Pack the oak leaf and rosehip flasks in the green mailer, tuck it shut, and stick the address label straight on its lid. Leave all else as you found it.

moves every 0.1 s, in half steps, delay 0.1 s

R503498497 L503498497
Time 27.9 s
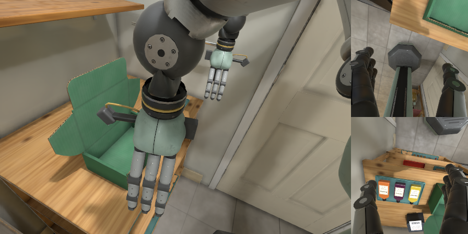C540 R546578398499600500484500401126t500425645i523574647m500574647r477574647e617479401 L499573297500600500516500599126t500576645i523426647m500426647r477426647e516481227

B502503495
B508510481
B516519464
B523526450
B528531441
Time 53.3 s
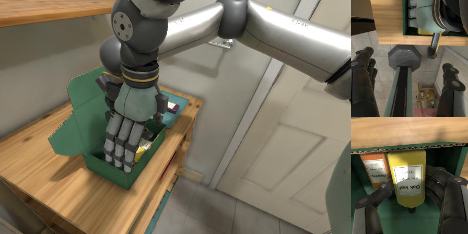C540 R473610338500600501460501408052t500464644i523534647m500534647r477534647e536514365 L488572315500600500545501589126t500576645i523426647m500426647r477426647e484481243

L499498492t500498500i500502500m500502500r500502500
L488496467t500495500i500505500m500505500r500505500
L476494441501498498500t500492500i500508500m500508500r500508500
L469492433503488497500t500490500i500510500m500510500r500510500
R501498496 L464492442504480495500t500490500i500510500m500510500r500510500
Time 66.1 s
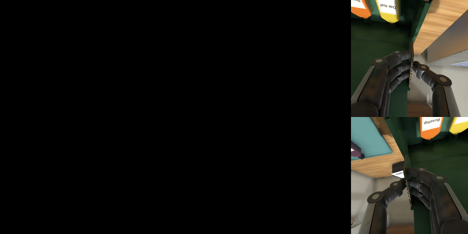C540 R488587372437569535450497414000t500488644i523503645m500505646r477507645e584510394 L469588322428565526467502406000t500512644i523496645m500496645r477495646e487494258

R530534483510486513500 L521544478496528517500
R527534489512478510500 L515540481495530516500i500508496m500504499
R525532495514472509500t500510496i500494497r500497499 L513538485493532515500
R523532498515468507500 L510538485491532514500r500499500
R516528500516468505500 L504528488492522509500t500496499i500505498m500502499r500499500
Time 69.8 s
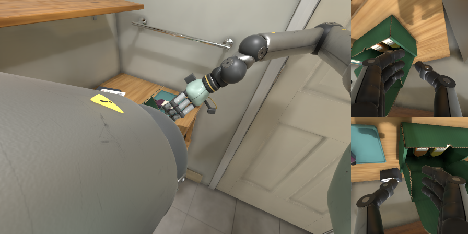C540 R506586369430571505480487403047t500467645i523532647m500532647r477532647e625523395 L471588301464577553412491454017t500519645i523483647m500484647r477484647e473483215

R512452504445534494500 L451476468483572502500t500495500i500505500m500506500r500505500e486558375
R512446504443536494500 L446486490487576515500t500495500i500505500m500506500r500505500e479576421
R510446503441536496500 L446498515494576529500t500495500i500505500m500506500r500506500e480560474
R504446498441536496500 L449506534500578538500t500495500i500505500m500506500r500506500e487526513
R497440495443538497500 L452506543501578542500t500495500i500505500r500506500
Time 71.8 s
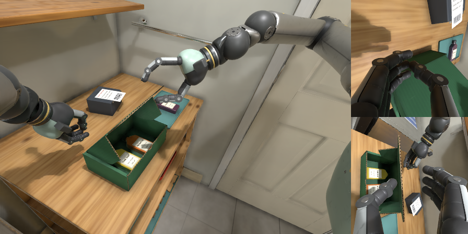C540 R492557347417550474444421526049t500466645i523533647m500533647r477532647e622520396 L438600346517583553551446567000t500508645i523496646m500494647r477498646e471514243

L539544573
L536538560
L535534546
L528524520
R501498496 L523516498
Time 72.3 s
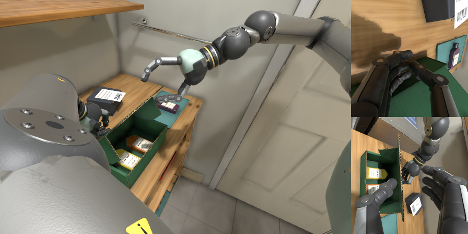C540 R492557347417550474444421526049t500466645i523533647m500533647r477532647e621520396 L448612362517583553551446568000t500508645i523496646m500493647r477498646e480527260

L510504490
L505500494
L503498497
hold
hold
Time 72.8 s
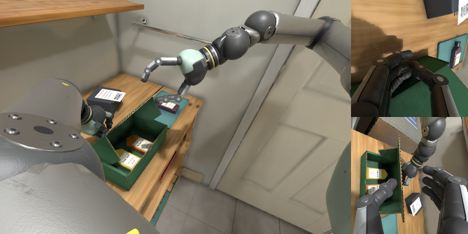C540 R492557347417550474444421526049t500466645i523533647m500533647r477532647e621520396 L450614362516583554550446568000t500508645i523496646m500493647r477498646e480527259

hold
L502496494
hold
hold
R495514491502500504500
R490530484504498508500t500502500i500498500m500498500r500498500
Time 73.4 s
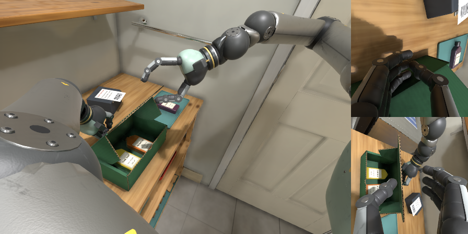C540 R492557347417550474444421526049t500466645i523533647m500533647r477532647e622520396 L450613362516583554550446568000t500508645i523496646m500493647r477498646e480527259

R488536480505498509500t500506500i500495500m500495500r500494500
R488536480504500508500i500495500m500495500
R489534478502500507500t500502500i500498500m500498500r500499500
R488530480t500507498i500496499m500496499r500496499
R493516487t500502500i500498500m500498500r500498500
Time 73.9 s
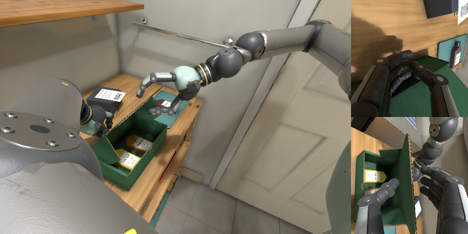C540 R489566343414545475450417523041t500470645i523529647m500529647r477528647e617523397 L450613362516583554550446568000t500508645i523496646m500493647r477498646e480527259

R498506493t500505499i500497499m500497499r500497499
Rt500499500i500499500m500499500r500499500 L504496495
Rt500501500i500498500m500499500r500498500
Rt500504500i500496500m500496500r500496500
Ri500496500r500496500
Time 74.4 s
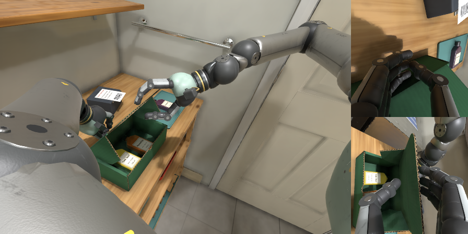C540 R487569341414544475450416523035t500474645i523526646m500526646r477525646e615524397 L450613362516583554551446568000t500508645i523496646m500493647r477497646e479527259

Rt500504500i500495500m500496500r500495500
Rt500504500i500496500m500496500r500496500
Rt500504500i500495500m500496500r500496500
Rt500504500i500501500m500496500r500496500
Rt500504500m500496500r500496500
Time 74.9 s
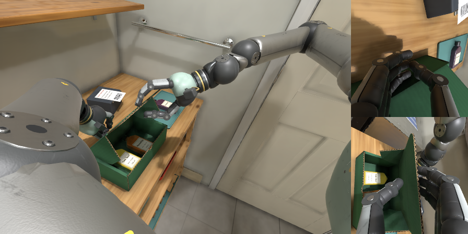C540 R487568341414544475450416523023t500479645i523521647m500520646r477519646e615524397 L450613362516583554551446567000t500508645i523496646m500493647r477497646e479527259

Rt500504500m500496500r500496500
R501498498502500501500t500504500m500496500r500496500
Rt500504500m500496500r500496500
Rt500504500m500501500r500496500 Lm500504499
R501498496t500504500m500501500r500495500
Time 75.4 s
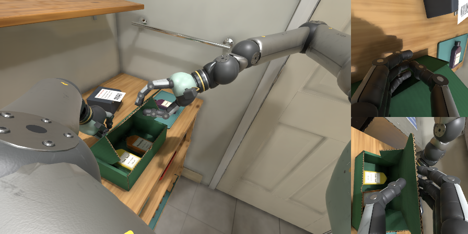C540 R487568342414544475451416523013t500485644i523522647m500516647r477513646e615524397 L450613362516583554550446567000t500508645i523496646m500493647r477497646e479527259

Rt500504500r500495500 Lt500497499
Rt500504500r500501500
Rt500504501r500501500
Rt500504501
Rt500504500
Rt500505497i500496499m500496499r500495498
Rt500513493i500491498m500491498r500490497
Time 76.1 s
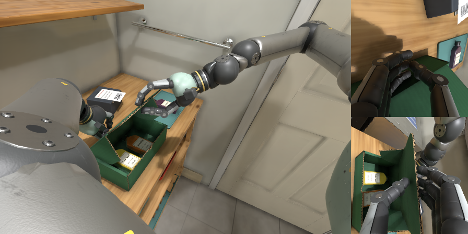C540 R487568342414544475451416523007t500492645i523522647m500517647r477512647e615524397 L450613362517583554551446567000t500508645i523496646m500494648r477497646e479527259

Rt500520488i500486496m500486495r500486494
Rt500519488i500488496m500487495r500486494
Rt500518489i500490497
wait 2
R501500498506500512500
R500502497511500527500
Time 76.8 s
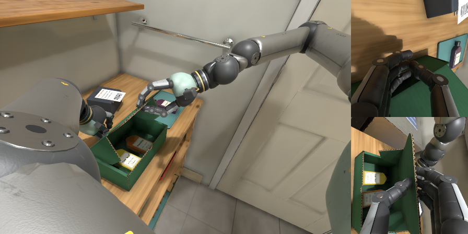C540 R487568341414544475451416523000t500497642i523516645m500512646r477508646e615524397 L450613362516583554550446568000t500508645i523496646m500494648r477497646e479527259

R500506497515500533500e508524499
R498508499516500531500
R498512499516500531500t500517490i500487496r500489496 Lt500498499m500503498
R498518499515500533500i500486494r500490496
R501532498514500530500
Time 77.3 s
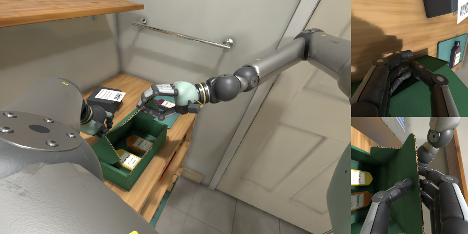C540 R487569341405522478475404512000t500498642i523520647m500513646r477506645e617530397 L450613362516583554551446567000t500508645i523496646m500494648r477497646e479527259

R504546498514502524500t500516491i500484494m500487495
R501556498510502516500t500516490i500486495m500487495r500489495
R495562503508502509500e457534499
R485562509505502504500 L505502497498500499500
R477558509503500503500
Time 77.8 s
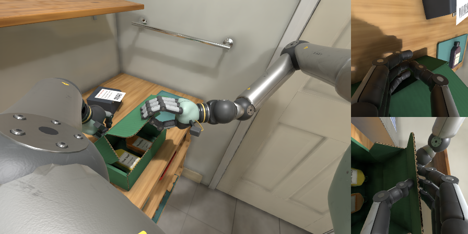C540 R489578341402503480496400503000t500501641i523517645m500515646r477514648e610540396 L449613362516583554551446567000t500508645i523496646m500493647r477496647e480527259

R474550510502500501500i500494499r500477492
R475542508t500513492m500489496r500482495
R486526504498500490500t500506497i500501501m500496499r500490499
R498508499494498485500t500501499i500503500m500498499r500494499
R504494495493498484500t500501499i500503500m500497499r500493499
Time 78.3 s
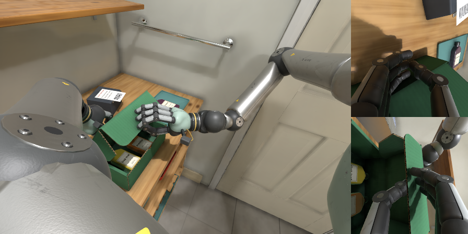C540 R484585343402498481502400500004t500497643i523510644m500519648r477527650e603545396 L449613362516583554551446567000t500508645i523496646m500493647r477496647e480528260

R507486495494498485500t500500499i500504500m500498499r500493499
R509480492494498488500r500494499
R513474493494496488500t500498499i500504500m500501499r500496499
R526470503490490484500t500490500i500508501m500505499r500499498
R537464512485486477500t500481501i500513502m500509499r500502498
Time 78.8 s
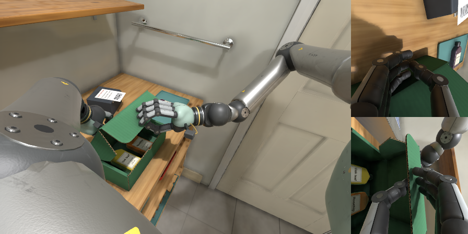C540 R486581342402508479491400504006t500496643i523514644m500519647r477525649e610540396 L449613362516583553551447567000t500508645i523496646m500493647r477497646e480527259

R543462517483484473500t500480502i500516502m500512499r500505497
R541460516484484472500t500481502i500516502m500511500r500508498
R524456509486490470500t500484501i500515501m500511500r500509499
R504454501488500467500t500487501r500508501 L501498496
R491454495491506467500i500505500m500504500r500504501
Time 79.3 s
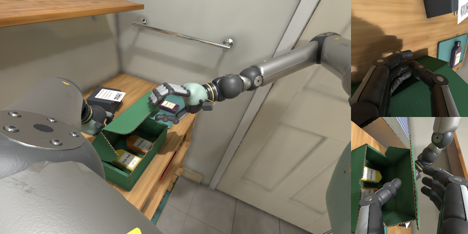C540 R496572346410526466467407515043t500473645i523535646m500533646r477531646e630529393 L450613362517583553551447568000t500508645i523496646m500493647r477497646e480527259

R485452493494510467500i500501500m500501500r500500501
R485452493495512468500t500498500i500499500m500498500r500499500
R482454493497512466500i500498500e436454515
R475462495498514467500i500497500m500497500e420442512
R468468498501516467500i500497500
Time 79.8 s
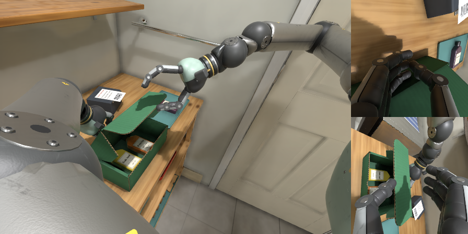C540 R493560345419551471442422526053t500465645i523539646m500536646r477534647e621521396 L450613362516583553551446568000t500508645i523496646m500493647r477498646e480527259

R463480498505516468500i500497500
R456486500511516470500i500497500
R450494501513518472500
R446496503514518473500
R446498503516518471500
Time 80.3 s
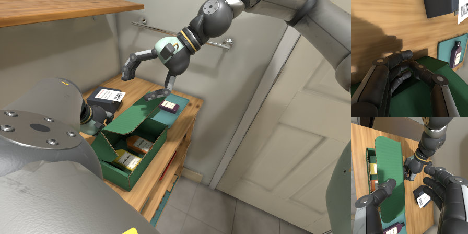C540 R482556346433573486427440532052t500465645i523535647m500534646r477534647e593504395 L450613362516583553551446568000t500508645i523496646m500493647r477498646e480527259

R450498501516518474500
R470498499510512485500
hold
hold
hold
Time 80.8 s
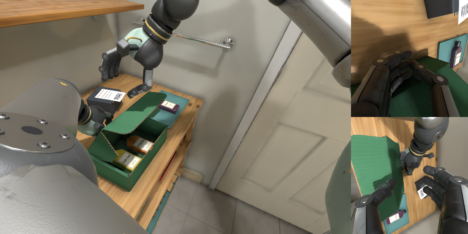C540 R471556347447585501421450537052t500465645i523534647m500534646r477534647e572494386 L450613361517583553551446568000t500508645i523496646m500493647r477498646e480526259

hold
hold
R499500494
hold
R501498496
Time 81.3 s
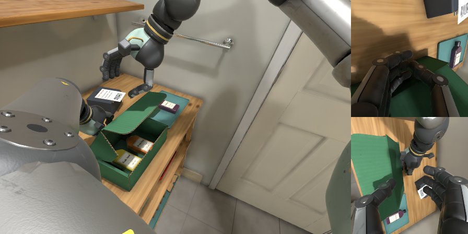C540 R472556348447585501421450536052t500465645i523534647m500534646r477534647e572494386 L450613362516583553551446568000t500508645i523496646m500493647r477498646e480526259

Re498492496
hold
hold
R515516491500500497500
R530534486
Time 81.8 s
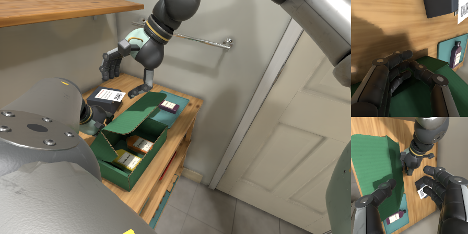C540 R472556347447585501421450536052t500465645i523534647m500534646r477534647e572493385 L450613362516583553551446568000t500508645i523496646m500493647r477498646e480526259

R535542482500500497500
R535542482498500496500
R530542486497500495500
R524546486497500495500
R519550490498500493500t500499500
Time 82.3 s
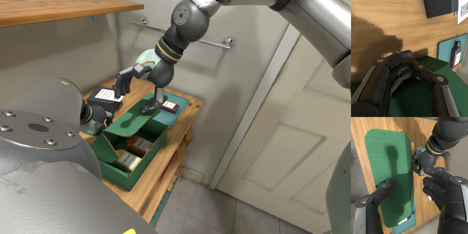C540 R480567344450586500420453537051t500465645i523534647m500534646r477534647e574497388 L450613362516583553551446568000t500508645i523496646m500493647r477498646e480526259

R511552493
R501552496500500497500e487522503
R496556499e484522500
R490554502500500500500
R489552504
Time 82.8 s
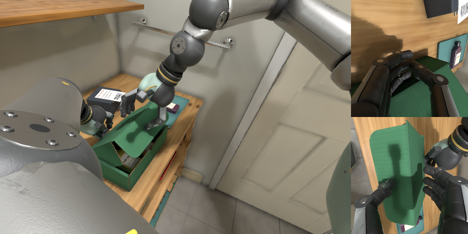C540 R482581343453589498418457538053t500463645i523534647m500534646r477534647e572503389 L450613362516583553551446568000t500508645i523496646m500493647r477498646e480527259

R494552501
R503554497500500500500t500502500
R511550493
R513540493498500496500t500503500
R511518493493500487500e487500494
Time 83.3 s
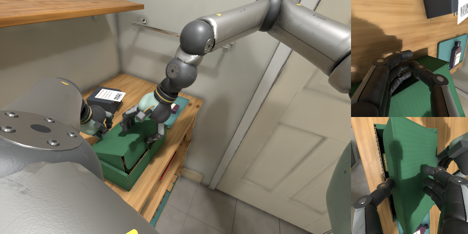C540 R482596343455589498417459538054t500462645i523534647m500534646r477534647e569511390 L450613362516583553551446568000t500508645i523496646m500493647r477497646e480527259

R507500495489500476500t500504500
R508496494489500473500t500502500
R515504491489500476500t500504499i500498500m500498500r500496500
R522514489491500480500t500499500i500499500m500500501r500497500
R526524487493500487500t500499500r500494499
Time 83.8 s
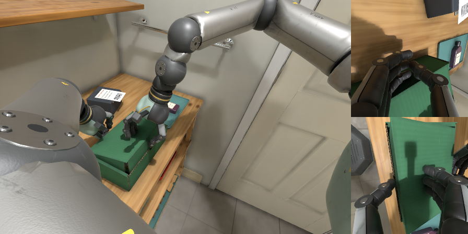C540 R485598341473596489411479541051t500465645i523534647m500534646r477539647e565510388 L450613362517583553551446568000t500508645i523496646m500493647r477498646e480526259

R523528488i500501500m500501500r500493499
R519528490r500492499
R515528491498500496500r500489500
Rr500485501
Rm500499500r500482501
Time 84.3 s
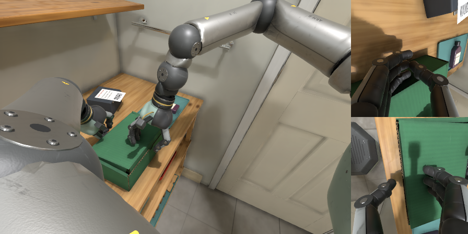C540 R489602340475596488411482541053t500464645i523534647m500535647r477544645e565512388 L450613362516583554551446568000t500508645i523496646m500493647r477497646e480527259

Rr500480501
R509520495m500499500r500478501
R508510496m500499500r500476500
R505500497r500475500
R503492497495500491500r500473498
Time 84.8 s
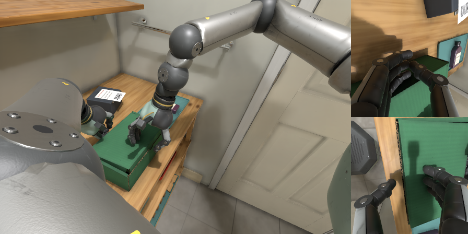C540 R489602340475596489411482541052t500464645i523534647m500534647r477543647e565512388 L450613362516583553551446568000t500508645i523496646m500493647r477498646e480527259

R507486495498502490500r500475497
R517488495502502488500e485482487
R521494496506502487500r500491498
R524496496510502485500r500508501
R525496497511502483500r500515502
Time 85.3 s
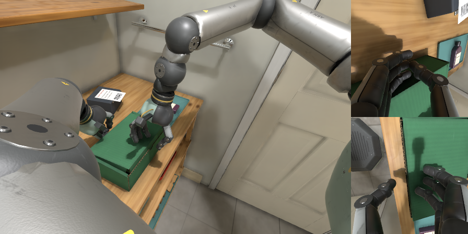C540 R492599340483598491410488542052t500464645i523534647m500534647r477517645e562508386 L450613362516583553551446568000t500508645i523496646m500493647r477498646e480527259

Rr500516502
R505498497503500497500
hold
R501498498 Lm500504499
hold
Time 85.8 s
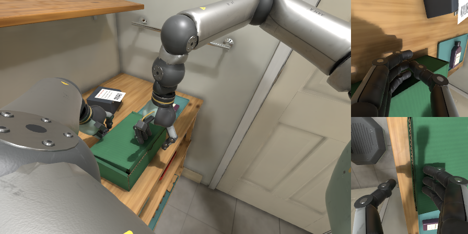C540 R495599340491599496409493542052t500464645i523534647m500534647r477533647e559506383 L450613362516583553551446568000t500508645i523496646m500493647r477498646e480526259

hold
R501498498
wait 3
R503504497
R505510497
R505514497
R505518497
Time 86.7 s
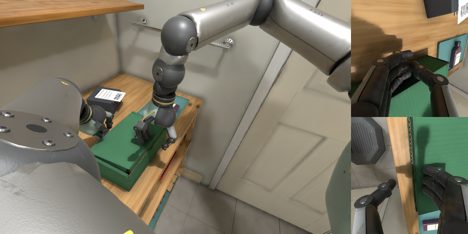C540 R495600340490599496409493542052t500464645i523534647m500534647r477534647e559507384 L450613362516583553551446568000t500508645i523496646m500494647r477498646e480526259

R507522495
R508526496r500500501
R509532495r500500502
R509536495
Rm500500501
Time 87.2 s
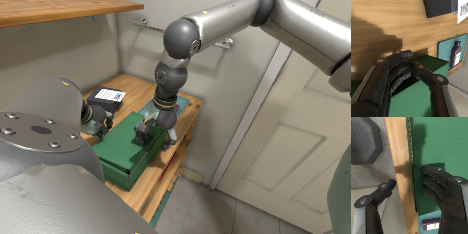C540 R495601340488599499410489542052t500464645i523534647m500534646r477535644e559507384 L450613361516583554551446568000t500508645i523496646m500494647r477497646e480527259

Rr500499504
R508534496
hold
R508530496m500500502r500499505
R507516498
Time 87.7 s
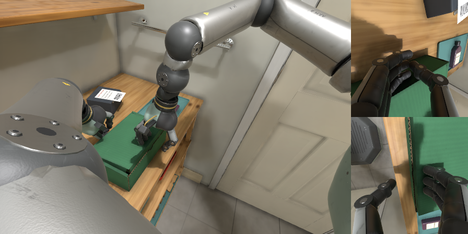C540 R495601340486599500410487542052t500464645i523534647m500534646r477534645e558508384 L450613361516583554551446568000t500508645i523496646m500494647r477497646e480527259

R503502500
R497492500493500496500r500499504
R492488501493498505500m500499499
R485492503498498519500r500502501
R483498505499498530500m500500499r500500498e536510522
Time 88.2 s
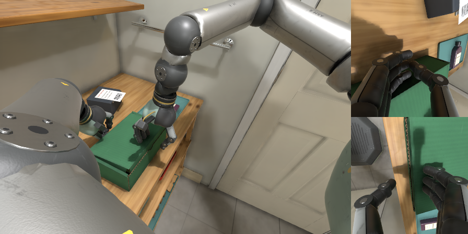C540 R493599340484599498410487541052t500464645i523534647m500534647r477534650e560507384 L450614362517583553551446568000t500508645i523496646m500494647r477498646e480527259

R483504505501498534500r500500497
R481508505503498534500
R481512505505498525500
R481514505506500518500
R481510505
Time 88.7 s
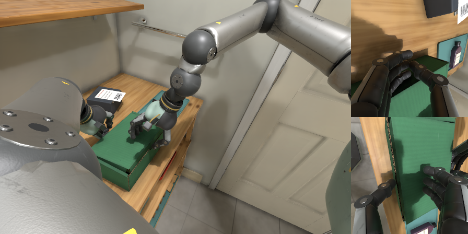C540 R487601343459591500416462539052t500464645i523534647m500534646r477534647e569511390 L450613362516583553551446568000t500508645i523496646m500494647r477497646e480526259

R482502506
R485492506500500503500t500501500
R486486504t500503500
R489480504502500504500t500506500
R492476501503500505500t500508500
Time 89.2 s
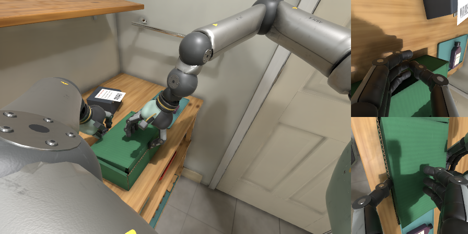C540 R484600344456590501417459539058t500458645i523534647m500534646r477534647e569513390 L449613362516583554551446568000t500508645i523496646m500494647r477497646e480527259

R492474501503500505500t500509500
R493476502t500511499
R494484501t500512499
R494492501t500513499
Rt500513499
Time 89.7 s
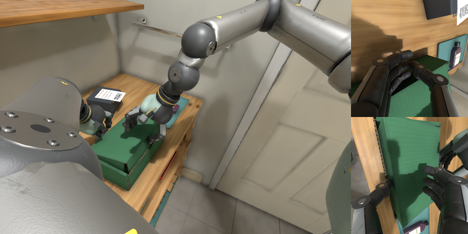C540 R483596344455589501418458538057t500459645i523534647m500534646r477534647e569511390 L449613362516583554551446567000t500508645i523496646m500494647r477497646e480527259

Rt500514499
hold
Rt500514498
Rt500514498
R493496502502502504500t500514498
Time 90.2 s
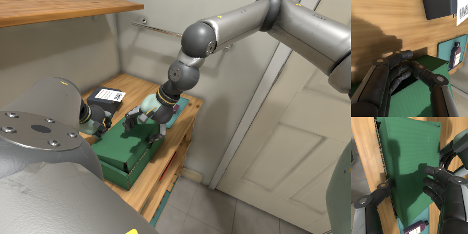C540 R484596344455589501418458538054t500462645i523534647m500534646r477534647e569511390 L449613362516583554551446567000t500508645i523496646m500494647r477496647e480527259

R492482501504502508500t500514498e503490500
R490468502504500511500
R486464504504500511500
R486464504505500509500
R483464505505502509500
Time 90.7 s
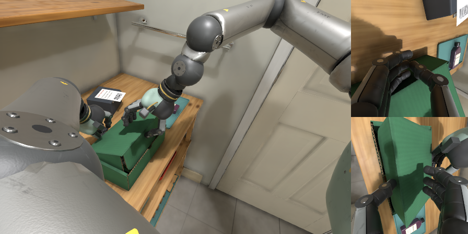C540 R482590345450587503420453537050t500467644i523534647m500534646r477534647e571508390 L449613362516583554551446567000t500508645i523496646m500494647r477496647e480527259

R485466506504502508500t500509499
R485466506504500508500t500507499
R485466506504500508500t500505500
R482468506504502508500t500502500
R483472505505502507500t500501501e500484497
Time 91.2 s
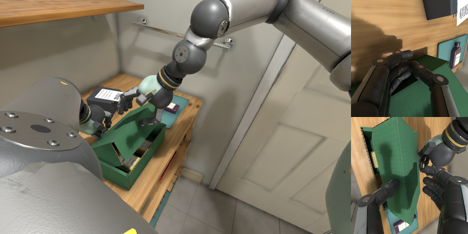C540 R479580346445583505423447536045t500471644i523534647m500534646r477534647e573505390 L449613362516583554551446567000t500508645i523496646m500494647r477496646e480527259

R489482504503500505500t500500501
Rt500499501
R498498499t500498500
Rt500498500
Rt500497500
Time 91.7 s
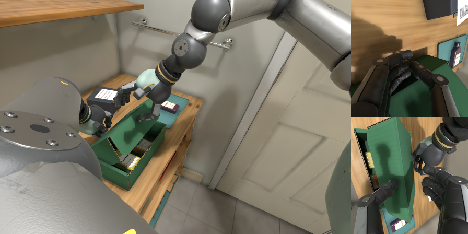C540 R477577347443582507425444535048t500468645i523534647m500534646r477534647e573503389 L449613362516583554551446567000t500508645i523496646m500494647r477496646e480527259

hold
Rt500498500
Rt500498500
hold
Rt500499501
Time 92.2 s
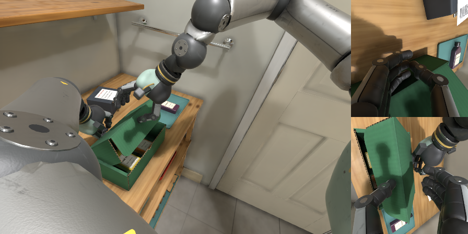C540 R477577347443582507425444535052t500464645i523534647m500534646r477534647e573502389 L449613362516583554551446568000t500508645i523496646m500494647r477496646e480527259

hold
R497498500
R490488502502500504500
R483480505505500507500t500502500 Lm500503499
R479478506505500507500t500504500
